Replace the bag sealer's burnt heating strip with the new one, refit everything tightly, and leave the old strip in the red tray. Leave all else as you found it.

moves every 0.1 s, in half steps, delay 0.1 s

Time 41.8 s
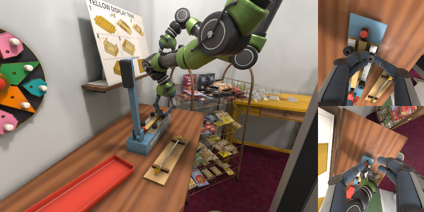C520 R512520465500600500599500511030t500476646i512523647m488523647e596505429 L509571424493600499600506493013t500517645i512487646m488486646e544490359

L499500498504362499500
L499500498502362499500
L499500498502362499500
L501500498502362501500
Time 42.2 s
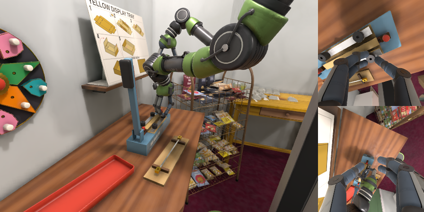C520 R512520465500600500599500511030t500476646i512523647m488523647e596505429 L508571424496600495574507567013t500517645i512487646m488486646e550497348

L501500498502364501500
L501500498502366501500
L501500498505384503500
L501500498505424503500
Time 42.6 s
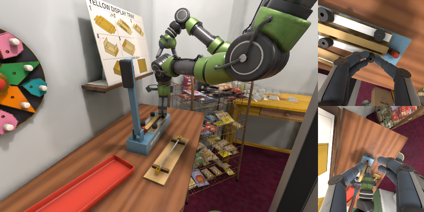C520 R512520465500600500599500511030t500476646i512523647m488523647e596505429 L508571424500600493503507600013t500517645i512487646m488486646e557502341

hold
hold
hold
hold
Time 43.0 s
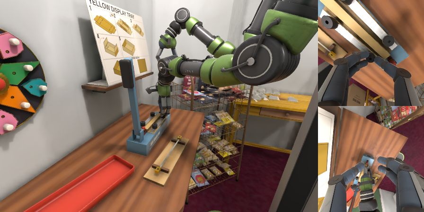C520 R512520465500600500599500511030t500476646i512523647m488523647e596505429 L508571424501600495470505595013t500516644i512487646m488486646e560503339

L501500498500508500500t500492497
L501500498500522500500t500497499i500502499m500502499
L501500498500550500500t500501500i500499500m500499500
L503500497500578500500t500502500i500498500m500498500
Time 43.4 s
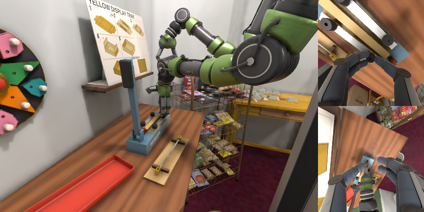C520 R512520465500600500599500511030t500476646i512523647m488523647e596505429 L508571424501600495477505597014t500517645i512487646m488486646e560503339

L503500497500604500500t500503500i500497500m500497500
L503500497500620500500t500503500i500496500m500496500
L502498499500628500500i500497500
L502498499502632499500
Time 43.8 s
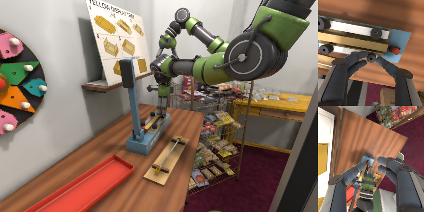C520 R512520465500600500599500511030t500476646i512523647m488523647e596505429 L508572424497600494537507593021t500521645i512483646m488483646e556501342

L502496499501632498500i500498500
L502498499501632498500i500497500m500498500
L501496498499632498500m500498501
L503498497499632498500t500501501m500498501
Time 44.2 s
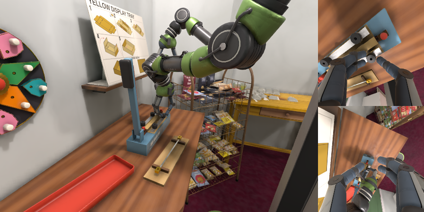C520 R512520465500600500599500511030t500476646i512523647m488523647e596505429 L508572424494600498591506540023t500521645i512481646m488481646e548496350

L503496497499632498500
L503496497499632498500i500499500
L503496495499632498500
L503498495498632501500
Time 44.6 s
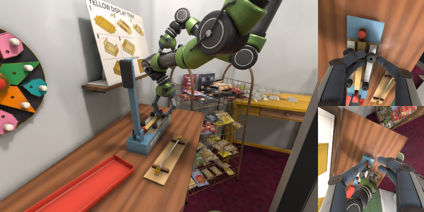C520 R512520465500600500599500511030t500476646i512523647m488523647e596505429 L508571424495600502593506464026t500523646i512479646m488479647e543488360

L501498496498632501500
L501498498498632501500
L501498496498632499500
L501498496498632499500
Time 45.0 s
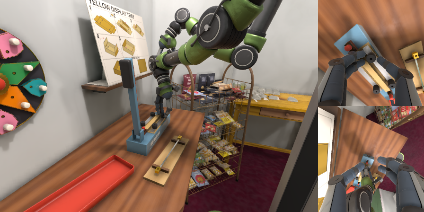C520 R512520465500600500599500511030t500476646i512523647m488523647e596505429 L508571424497600505541506409026t500523646i512479646m488479647e544485367

L501498496500632500500
L501498496500632500500
L501496496500632500500
L499496496498632501500
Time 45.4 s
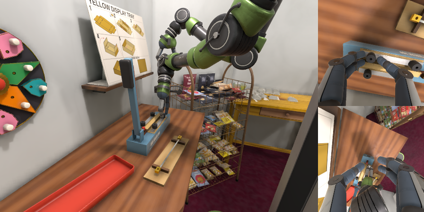C520 R512520465500600500599500511030t500476646i512523647m488523647e596505429 L508571424502600505465506407026t500523646i512479646m488479647e550489364

L499498498499632502500
L499500498501632502500
L501500498501632502500
L501498498501632502500
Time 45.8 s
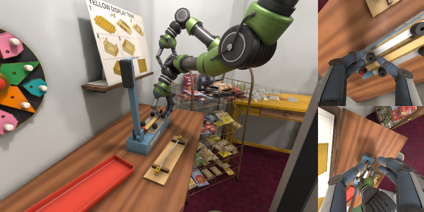C520 R512520465500600500599500511030t500476646i512523647m488523647e596505429 L508571424505600502409506458026t500523646i512479646m488479647e557496355

L501498498501632502500
L501498498500632500500
L499498498500630500500
L500498500502622501500
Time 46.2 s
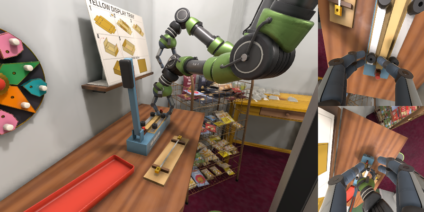C520 R512520465500600500599500511030t500476646i512523647m488523647e596505429 L508571424506600497406507534026t500523646i512479646m488479647e561501344

L498498501503588503500
L498498501503548503500
L499498498
hold
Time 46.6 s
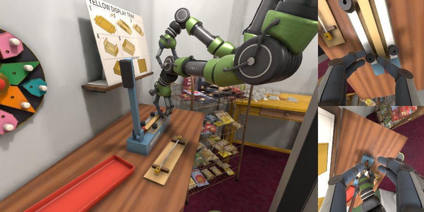C520 R512520465500600500599500511030t500476646i512523647m488523647e596505429 L508571424503600496433505574026t500523646i512479646m488479647e562503340

hold
hold
Lt500494500i500504501m500505500
hold
L503498497t500494500i500504500m500505500
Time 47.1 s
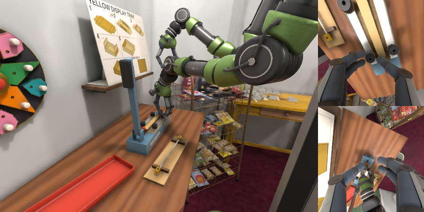C520 R512520465500600500599500511030t500476646i512523647m488523647e596505429 L508571424503600496433505574022t500520646i512480647m488481647e562503339

Lt500495500i500506500m500505500
Lt500496498i500503499m500502499
L501500498499500498500t500492497i500505498m500505498
Lt500489495i500507497m500507497
L501498498
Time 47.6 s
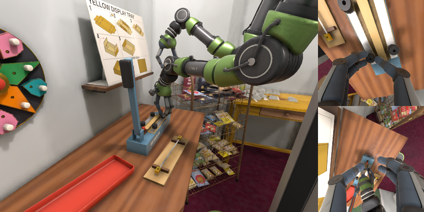C520 R512520465500600500599500511030t500476646i512523647m488523647e596505429 L508571424503600496433505574015t500517646i512485646m488485646e562503339

L503498497500488500500t500489496i500507498m500508498
L503498497500466500500m500508497
L503498495500436500500
L503498495500404500500
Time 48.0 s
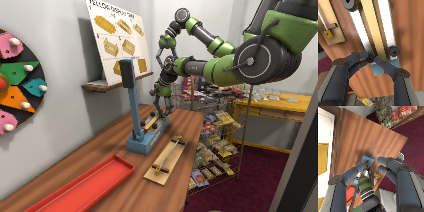C520 R512520465500600500599500511030t500476646i512523647m488523647e596505429 L508571424504600496426506567014t500516645i512485646m488485646e562503340

L503498495501380502500
L503498495499366502500
L503498495499362502500
L503498497499362502500
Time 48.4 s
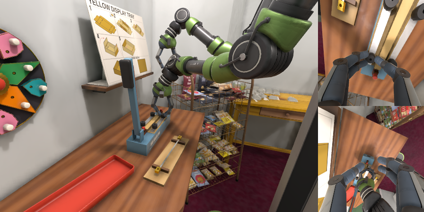C520 R512520465500600500599500511030t500476646i512523647m488523647e596505429 L508571424506600500400506505013t500517645i512486646m488486646e561501345

L503498497499362502500
L503498497499362502500
L503498497498362501500
L503498497498362501500
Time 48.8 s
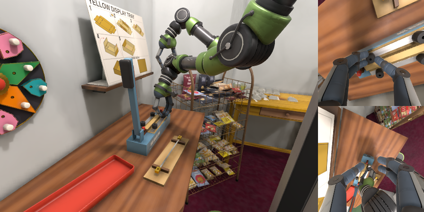C520 R512520465500600500599500511030t500476646i512523647m488523647e596505429 L508571423504600504428506431013t500517645i512486646m488486646e556495356

L503498497498362501500
L503498497498362501500
L504498499500362500500
L502498499500362500500
